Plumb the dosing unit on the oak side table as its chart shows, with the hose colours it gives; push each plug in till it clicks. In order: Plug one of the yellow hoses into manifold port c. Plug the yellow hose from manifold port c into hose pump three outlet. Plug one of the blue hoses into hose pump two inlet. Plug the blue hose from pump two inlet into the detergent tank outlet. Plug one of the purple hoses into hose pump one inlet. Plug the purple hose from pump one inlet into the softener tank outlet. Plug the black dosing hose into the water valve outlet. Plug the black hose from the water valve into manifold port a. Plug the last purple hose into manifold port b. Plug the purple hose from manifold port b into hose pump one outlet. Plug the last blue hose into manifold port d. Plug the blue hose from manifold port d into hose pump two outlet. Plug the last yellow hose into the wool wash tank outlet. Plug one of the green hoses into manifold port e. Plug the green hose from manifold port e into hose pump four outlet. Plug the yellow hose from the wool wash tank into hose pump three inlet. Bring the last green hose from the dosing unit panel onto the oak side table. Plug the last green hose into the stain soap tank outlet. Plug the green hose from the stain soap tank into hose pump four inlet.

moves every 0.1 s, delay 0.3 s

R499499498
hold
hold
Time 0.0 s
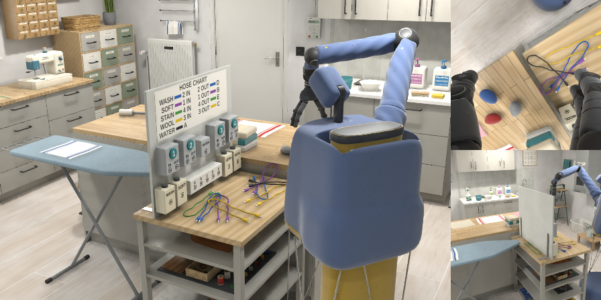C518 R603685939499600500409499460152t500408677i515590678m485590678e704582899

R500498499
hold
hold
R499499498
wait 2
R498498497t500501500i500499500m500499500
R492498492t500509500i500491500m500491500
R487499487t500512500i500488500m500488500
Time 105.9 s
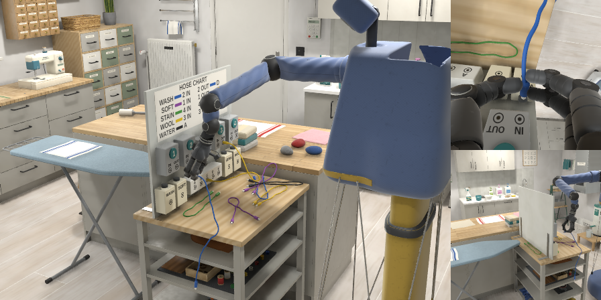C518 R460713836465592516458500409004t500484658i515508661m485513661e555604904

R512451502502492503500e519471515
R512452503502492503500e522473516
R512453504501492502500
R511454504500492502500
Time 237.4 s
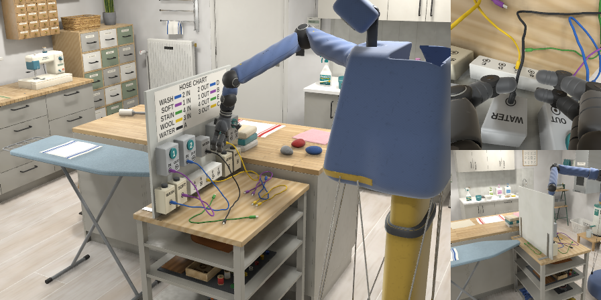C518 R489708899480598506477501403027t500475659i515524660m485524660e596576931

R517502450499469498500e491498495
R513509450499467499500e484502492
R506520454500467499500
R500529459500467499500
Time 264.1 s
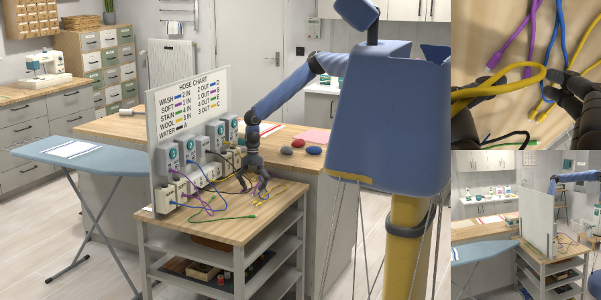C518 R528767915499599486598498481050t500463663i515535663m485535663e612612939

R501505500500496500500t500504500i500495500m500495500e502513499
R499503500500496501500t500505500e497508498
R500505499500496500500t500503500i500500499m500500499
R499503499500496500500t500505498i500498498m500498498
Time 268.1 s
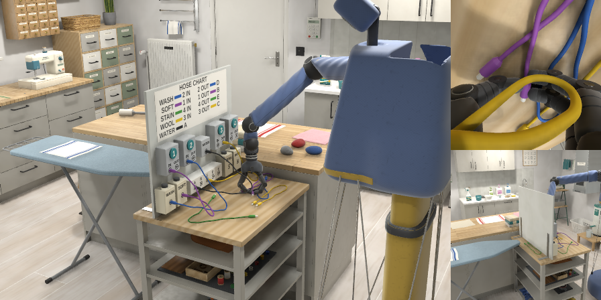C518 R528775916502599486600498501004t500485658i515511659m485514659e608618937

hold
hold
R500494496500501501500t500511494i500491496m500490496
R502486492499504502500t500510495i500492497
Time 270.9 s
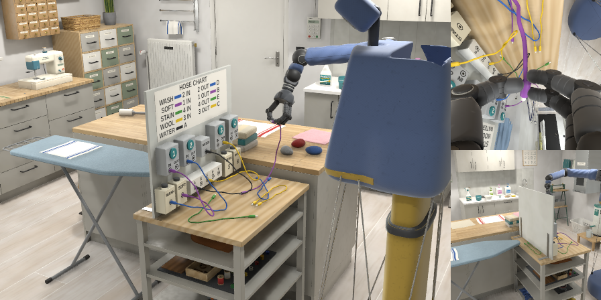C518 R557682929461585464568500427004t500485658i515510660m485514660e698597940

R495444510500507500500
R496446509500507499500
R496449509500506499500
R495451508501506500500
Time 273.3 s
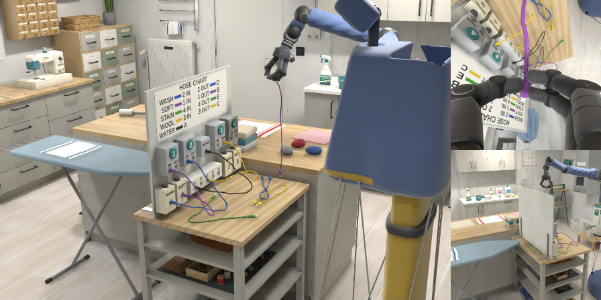C518 R552631940454585474549500413004t500485659i515510660m485514660e695586940

hold
hold
hold
hold
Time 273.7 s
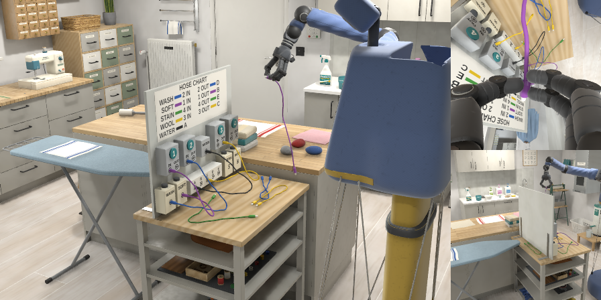C518 R552631940454585474549500413004t500485659i515510660m485514660e695586940

hold
hold
hold
hold
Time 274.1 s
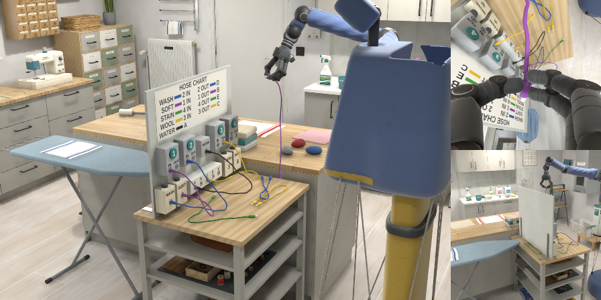C518 R552631940454585474549500413004t500485659i515510660m485514660e695586940

hold
hold
hold
hold
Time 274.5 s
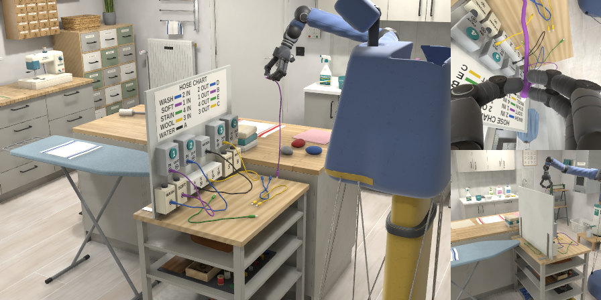C518 R552631940454585474549500413004t500485659i515510660m485514660e695586940

hold
hold
hold
hold
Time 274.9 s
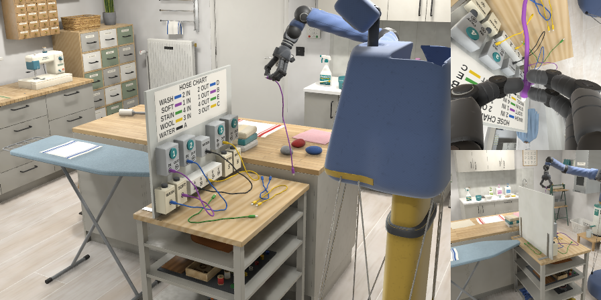C518 R552631940454585474549500413004t500485659i515510660m485514660e695586940

hold
hold
hold
hold
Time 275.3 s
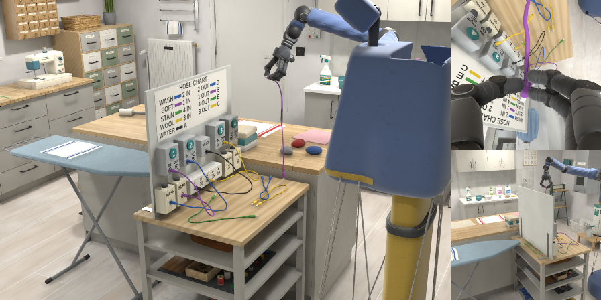C518 R552631940454585474549500413004t500485659i515510660m485514660e695586940

hold
hold
hold
hold
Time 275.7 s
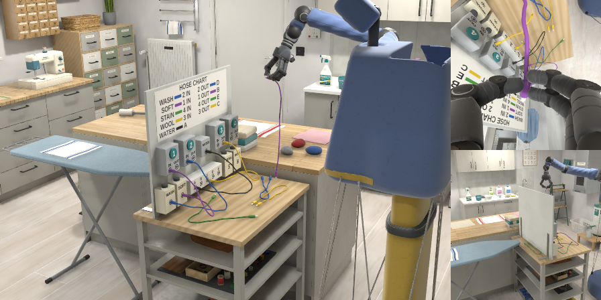C518 R552631940454585474549500413004t500485659i515510660m485514660e695586940

hold
hold
hold
hold
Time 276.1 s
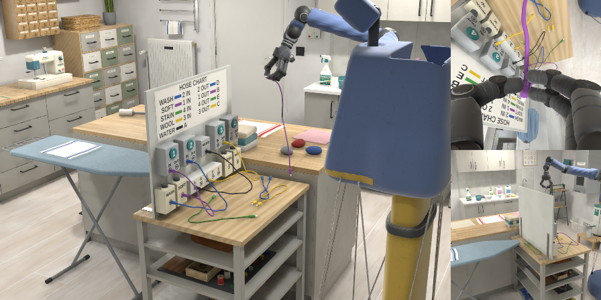C518 R552631940454585474549500413004t500485659i515510660m485514660e695586940

hold
hold
hold
hold
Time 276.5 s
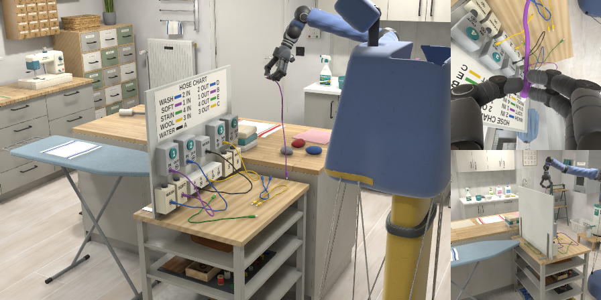C518 R552631940454585474549500413004t500485659i515510660m485514660e695586940

hold
hold
hold
hold
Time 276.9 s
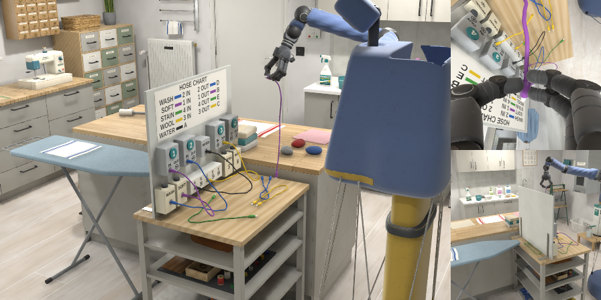C518 R552631940454585474549500413004t500485659i515510660m485514660e695586940

hold
hold
hold
hold
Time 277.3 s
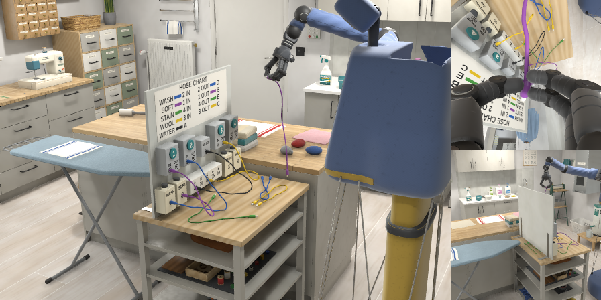C518 R552631940454585474549500413004t500485659i515510660m485514660e695586940

hold
hold
hold
hold
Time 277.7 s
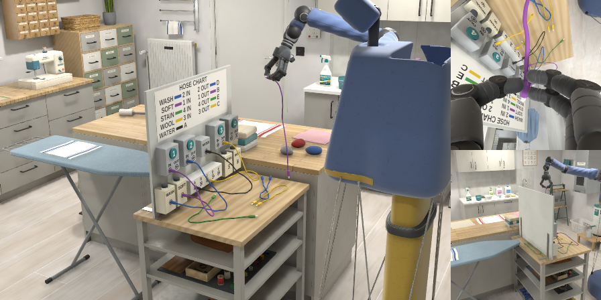C518 R552631940454585474549500413004t500485659i515510660m485514660e695586940

hold
hold
hold
hold
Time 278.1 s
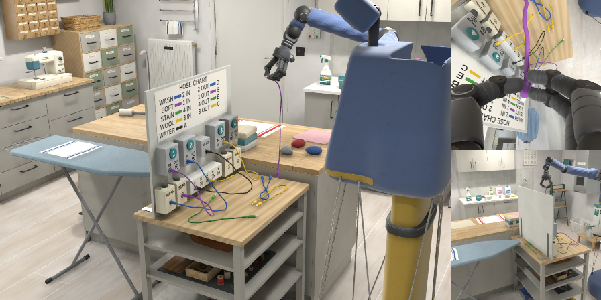C518 R552631940454585474549500413004t500485659i515510660m485514660e695586940

hold
hold
hold
hold
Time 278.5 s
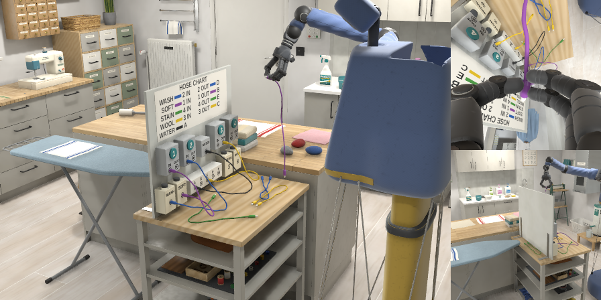C518 R552631940454585474549500413004t500485659i515510660m485514660e695586940

hold
hold
hold
hold
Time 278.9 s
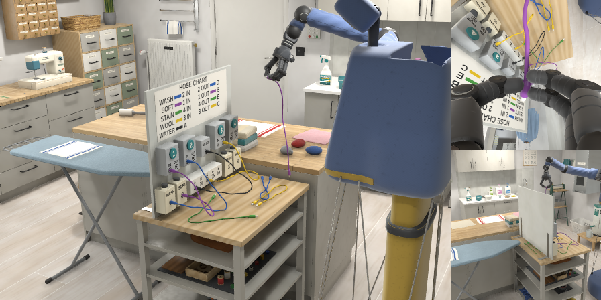C518 R552631940454585474549500413004t500485659i515510660m485514660e695586940

hold
hold
R496498486500501500500e502499500
R490498472500503501500e502497499
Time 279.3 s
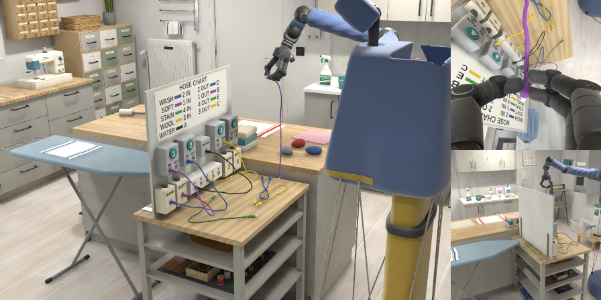C518 R552631940454585474549500413004t500485659i515510660m485514660e695586940

R484498459500504502500
R481498451500505503500
R480497447499506503500
R479497446499506504500
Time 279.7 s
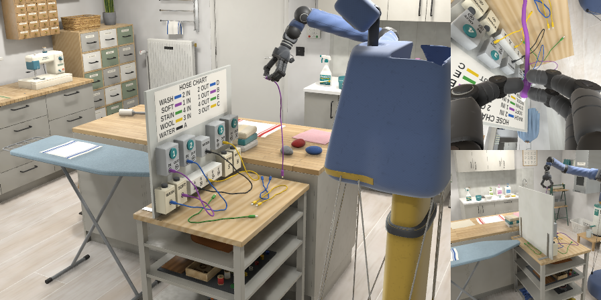C518 R550631935453584475547500412004t500485659i515510660m485514660e695585940

R479498446499506504500
R479498447498506503500e486493503
R479498446498506503500e481490503
R479497446499506504500e478490503
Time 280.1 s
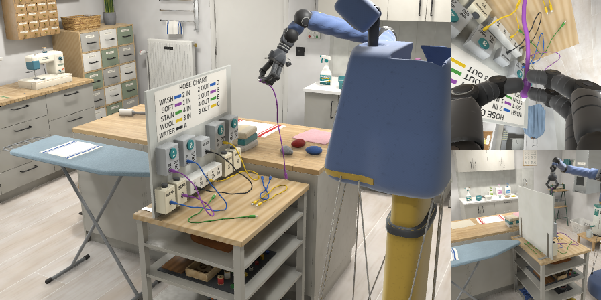C518 R540630912446582480538502408004t500485659i515510660m485514660e689584942

R479497446499505504500
R479497446498505504500
R479498446498506503500
R479498447499506503500e458483501
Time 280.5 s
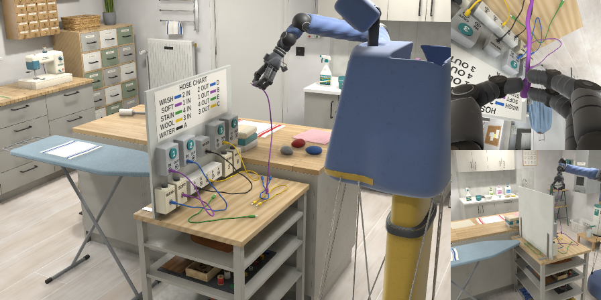C518 R531630890441579484529502404004t500485659i515510660m485514660e677578943

R479498447499506503500e454481499
R479498447499506503500e449480496
R479500448499506503500e443480492
R478504451499506502500e440480489
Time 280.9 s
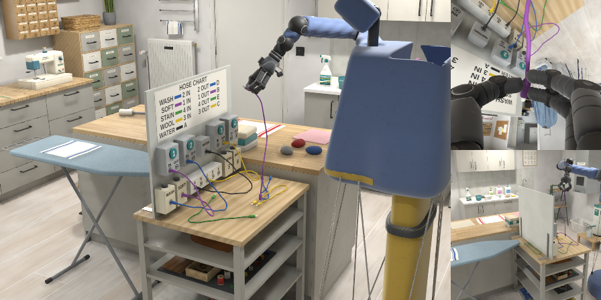C518 R521629867436576488520501402004t500485659i515510660m485514660e656569943

R476517463499508500500e438488487
R475532479499510497500e442498488
R479541499499509494500e460512494
R484544515499508493500e479522501
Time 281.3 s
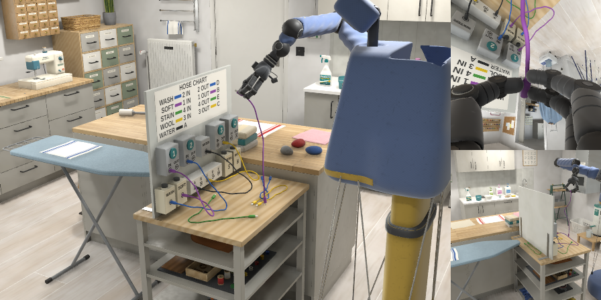C518 R513630849433574492512500401004t500485659i515510660m485514660e635561939

R488545525499508493500e490524504
R490544527499507492500
R489544526499507492500
R488544525500507492500
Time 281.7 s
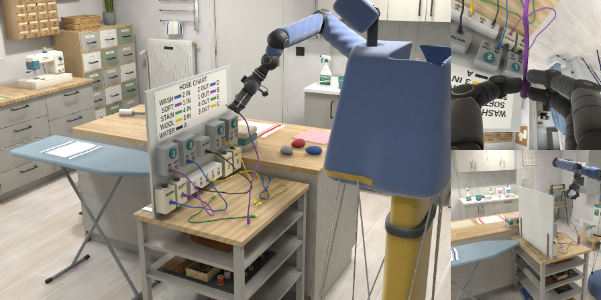C518 R502650849440580500497498400004t500485659i515510660m485514660e614565935

R487544526500507492500e489522501
R488544526500507492500e490521501
R489544526499507493500e490521500
R489544526499507493500
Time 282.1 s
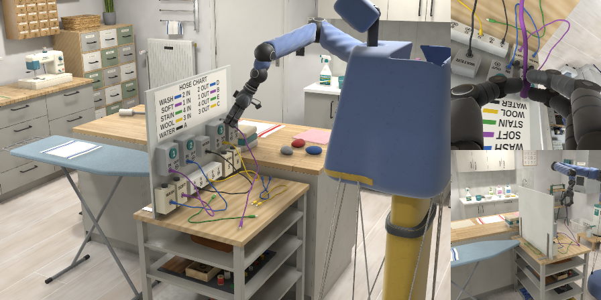C518 R497670861450587505486498401004t500485659i515510660m485514660e608575936

R488544527500507492500
R488545526500507492500
R488546522499507493500e482524495
R488547519499508494500e480523493
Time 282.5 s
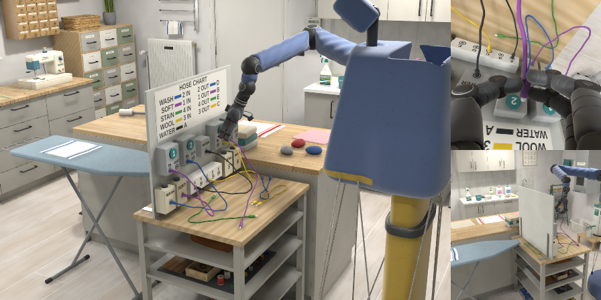C518 R493687872460591507477498403004t500485659i515510660m485514660e604581935

R488548516499508494500e479527492
R489551512499507494500e477530490
R489551509499507495500e477530489
R489551507499507496500e479532489
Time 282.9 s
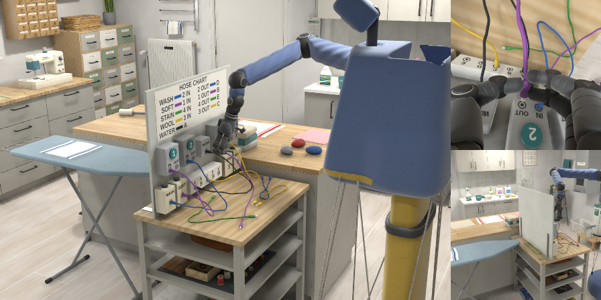C518 R487711884473596510465499406004t500485659i515510660m485514660e593594932

R489550509499504497500e482532489
R490551511499501497500e484532489
R489544515
R488536517500499500500
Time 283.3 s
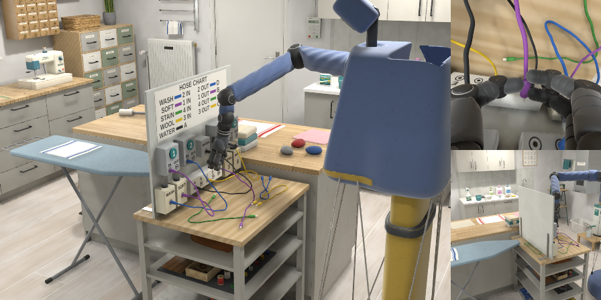C518 R482733889482598509456500410004t500485659i515510660m485514660e583607927

R489527516
R491518513
R495509508
R499502502t500508495i500494497m500492496
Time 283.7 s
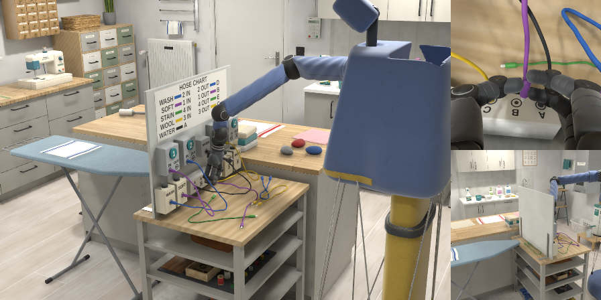C518 R477752896485599508456501410004t500485659i515510660m485514660e579617923

Rt500507496m500493497
Ri500495498
hold
hold
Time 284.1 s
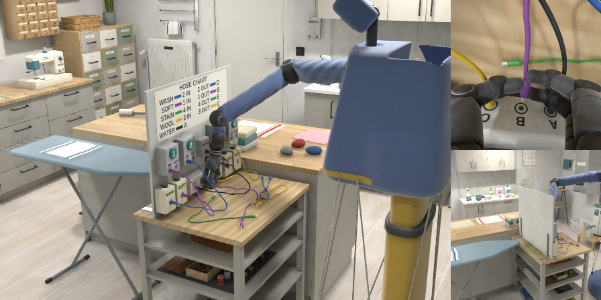C518 R475756899484598508457501410004t500485659i515510660m485514660e578619922

R500498500
hold
hold
hold
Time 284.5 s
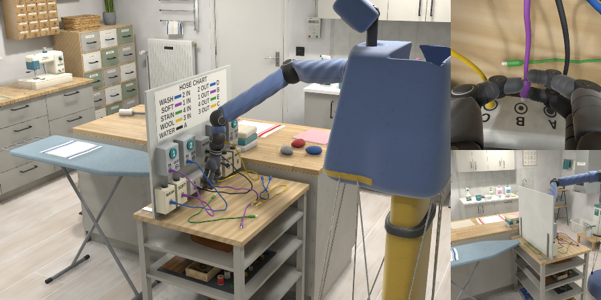C518 R475756899484598508457501410004t500485659i515510661m485514660e578619922

hold
hold
R496498501500501500500
R493497503499502500500
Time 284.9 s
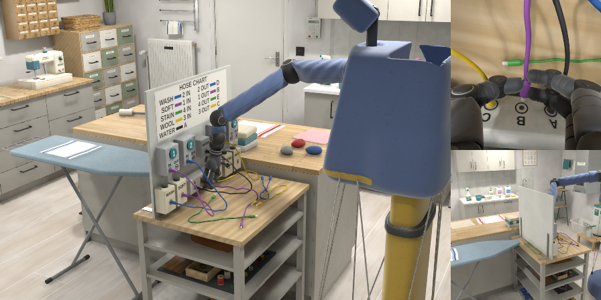C518 R475756899484598508457501410004t500485659i515510661m485514660e578619922

R492497504
R493497503
R493498502
R495498501
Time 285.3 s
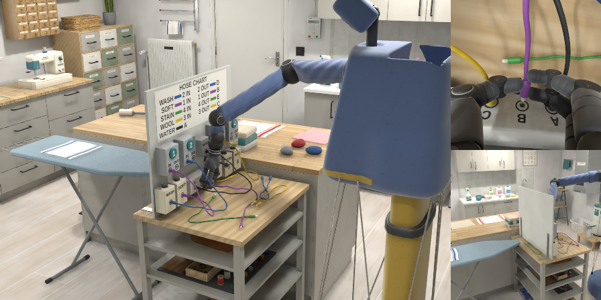C518 R473756900484598508455500411004t500485659i515510661m485514660e577619922

R496498501e494500496
R497498502
R497498501i500494496
Rt500508495i500493496m500492496
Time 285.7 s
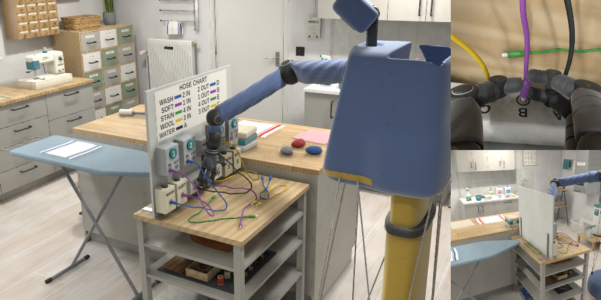C518 R470756902484598508455500411004t500485659i515510661m485514661e576619920

Rt500509495i500492496m500491496
Ri500492495
Rt500512493i500490494m500489494
R497498501t500518489i500485491m500484491
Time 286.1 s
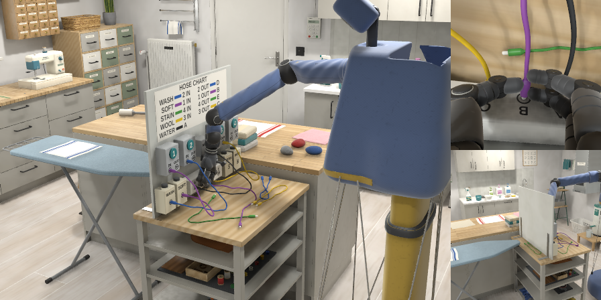C518 R470756902484598508455500411005t500485659i515511661m485514661e575619920

R495498502t500521486i500483489m500482489
R494498502m500481489
R493498503i500484490
R492498503
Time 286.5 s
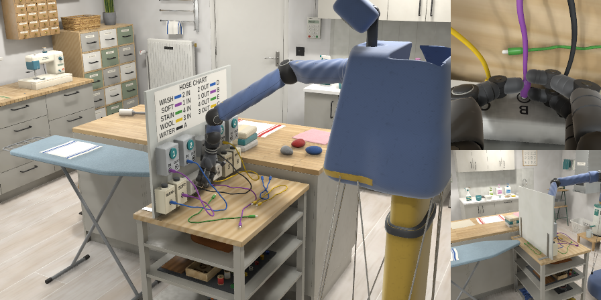C518 R469756903484598508455500411003t500485659i515509660m485514661e575619920

R491498504
hold
R494498502
hold
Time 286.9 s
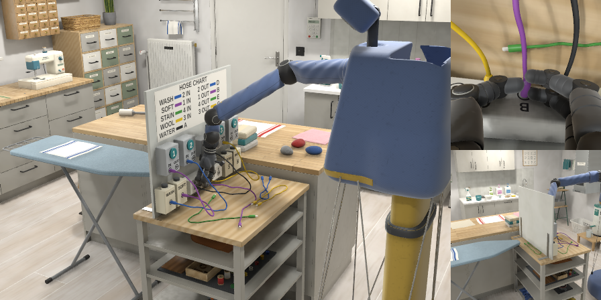C518 R468756903484598508455500411002t500486659i515508660m485514661e574619919

hold
R498498500
R501498498t500513491i500493494m500488493
R502498498t500499497i500507498m500501497
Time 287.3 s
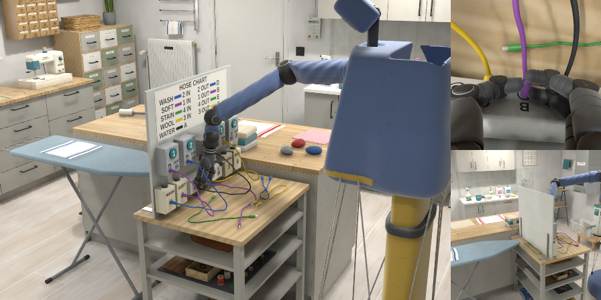C518 R468756903484598508455500411002t500486659i515508660m485514661e573619919

Rt500490500i500515500m500509499
R504498496t500488502i500514501m500511500
R507497495t500488503i500512501
R510498494t500491502i500504501m500504501
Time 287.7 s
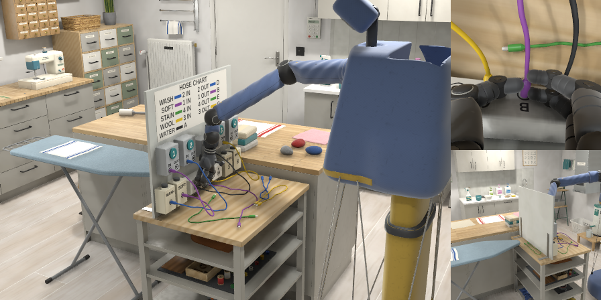C518 R468756903484598508455500411009t500483657i515515659m485515659e574619920

R511498494
R511496494t500498499
R510493493t500503499m500499500
R506494494
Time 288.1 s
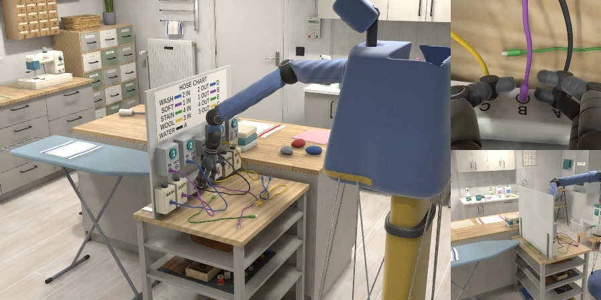C518 R471755901484598508455500411030t500472660i515525660m485524660e576619921

Rt500503500
hold
hold
R506489496e504494503
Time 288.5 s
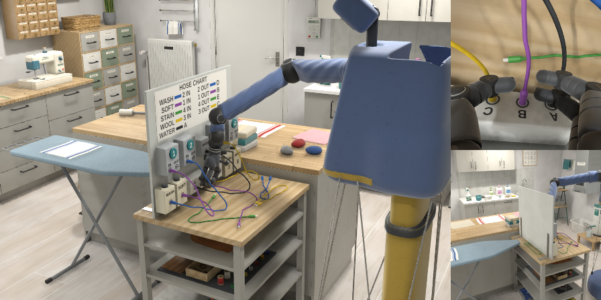C518 R474754900484598508455500411027t500474659i515524660m485523660e578618922

R513478492500498500500e508485507
R517467486501491500500
R519462479500483500500
R520460475500476499500
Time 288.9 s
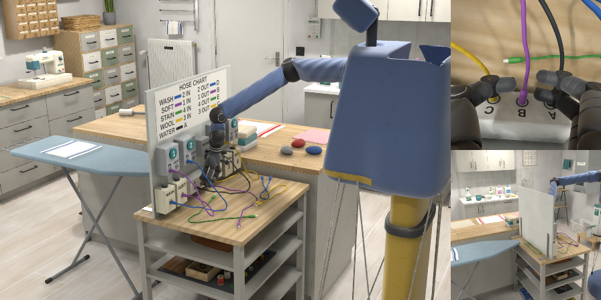C518 R476750898484598508456500410026t500475659i515524660m485523660e580614924

R522462473500472499500
R526466472500470498500e515473508
R530470470500470498500e514475507
R531474468500470499500e515479507
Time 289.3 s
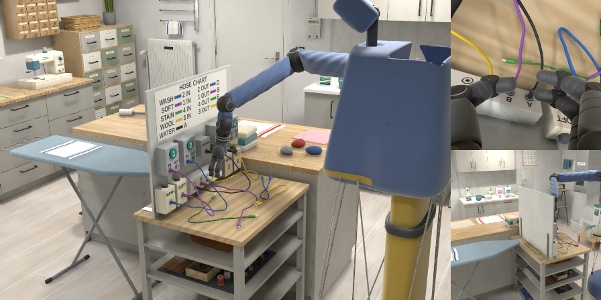C518 R484736890482598504482501402026t500475659i515524660m485523660e586606928

R532480466499469499500e511484504
R527489464499469498500
R521499461500469498500
R514511459500469499500
